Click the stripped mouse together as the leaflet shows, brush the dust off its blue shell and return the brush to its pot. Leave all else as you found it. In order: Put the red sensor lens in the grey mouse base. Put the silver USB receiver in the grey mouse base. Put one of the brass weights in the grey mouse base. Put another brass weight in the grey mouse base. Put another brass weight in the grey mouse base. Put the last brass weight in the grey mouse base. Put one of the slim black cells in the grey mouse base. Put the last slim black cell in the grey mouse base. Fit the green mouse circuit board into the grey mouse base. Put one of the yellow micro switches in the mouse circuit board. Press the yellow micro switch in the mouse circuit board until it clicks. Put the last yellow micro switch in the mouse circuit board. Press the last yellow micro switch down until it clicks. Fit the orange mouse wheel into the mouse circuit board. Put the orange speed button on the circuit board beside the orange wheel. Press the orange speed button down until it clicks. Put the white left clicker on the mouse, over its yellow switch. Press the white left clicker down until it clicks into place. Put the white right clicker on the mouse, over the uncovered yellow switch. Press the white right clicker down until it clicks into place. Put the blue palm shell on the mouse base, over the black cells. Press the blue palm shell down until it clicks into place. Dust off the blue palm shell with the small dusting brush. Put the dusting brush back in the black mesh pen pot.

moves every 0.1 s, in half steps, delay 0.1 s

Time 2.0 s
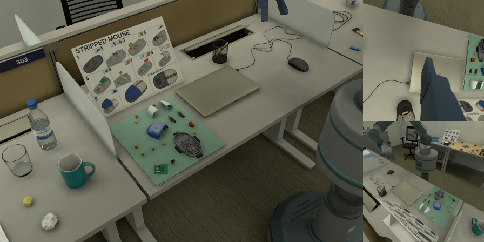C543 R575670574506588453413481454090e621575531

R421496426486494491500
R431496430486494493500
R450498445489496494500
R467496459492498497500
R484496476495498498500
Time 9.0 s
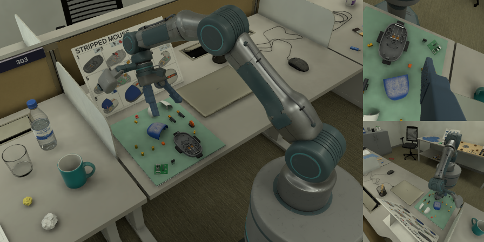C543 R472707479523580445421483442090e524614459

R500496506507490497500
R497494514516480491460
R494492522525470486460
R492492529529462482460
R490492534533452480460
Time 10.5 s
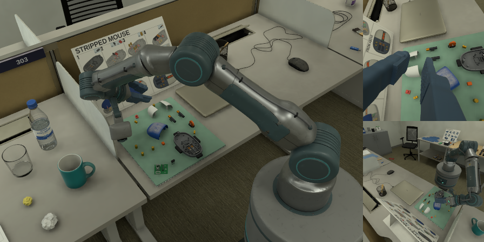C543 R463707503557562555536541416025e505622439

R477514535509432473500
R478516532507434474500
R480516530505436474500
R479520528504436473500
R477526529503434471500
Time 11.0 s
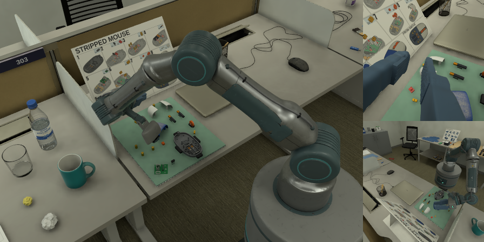C543 R456711512528546584584530456025e506619434

R478540526503436469500
R477550524501438470500
R477558524501438470500
R479560523501438470500
R482558520502444471500
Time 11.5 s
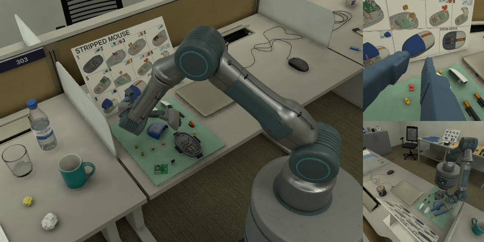C543 R449723519489542590599504511025e508618438

R485550517500452474500
R492536512501464480500
R496522506499476487500
R499510503500488494500
hold
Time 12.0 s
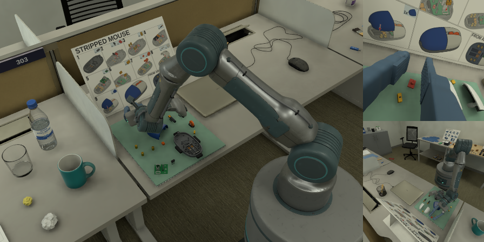C543 R446733522467546583589486543025e510621446

hold
hold
hold
R503510497498496501500
R503524492498494501500
R502524495
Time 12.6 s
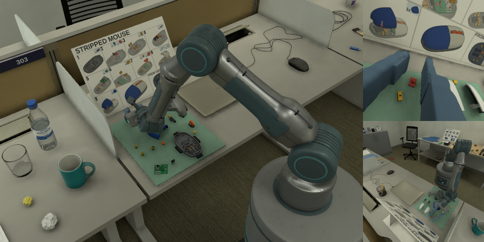C543 R446736522465547581588486545025e510621447

R501512497500498500500
R499502498
R499498496
R499498496
R502500499
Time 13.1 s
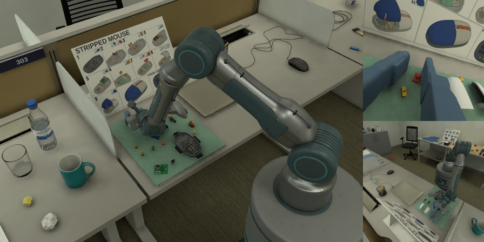C543 R445738521464547581587486546025e508624448

R503500501
hold
hold
R503498501500500500482
hold
hold
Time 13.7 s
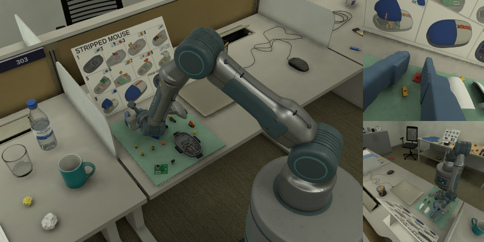C543 R445739521464547581587486547008e508624448

hold
hold
hold
R502492499
R506486498
R517480489503510503500
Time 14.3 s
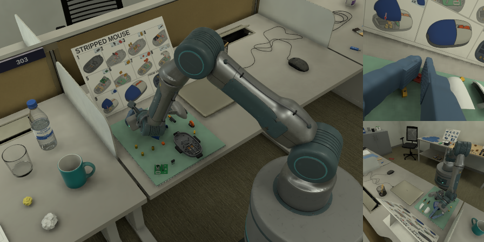C543 R445739521464547581587486547006e508624448

R531476481504520505500
R548468468505534507500
R564458462507546508500
R580454451509556505500
R590454445508562503500
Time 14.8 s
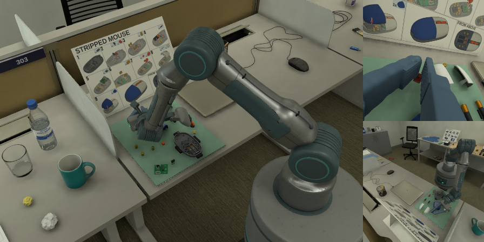C543 R454732515481542589596489525006e508620440

R595462441504566500500
R596474438501568497500
R595490436499568492500
R594502434496568489500
R594514434492566486500
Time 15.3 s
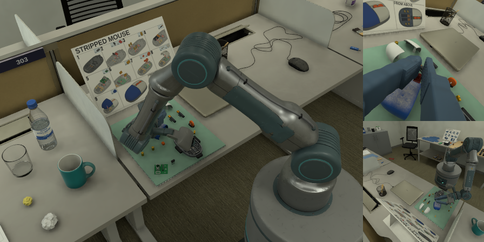C543 R478724499533539586594488469006e506618430

R593520435488564485500
R580530442487556484500
R563536451488544485500
R538538470493526492500
R517534489497512497500
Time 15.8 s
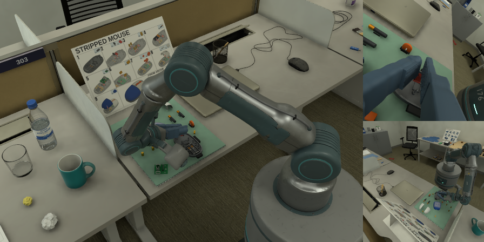C543 R498731483575539554565472430006e501627433

R506520498
hold
hold
hold
R504500500
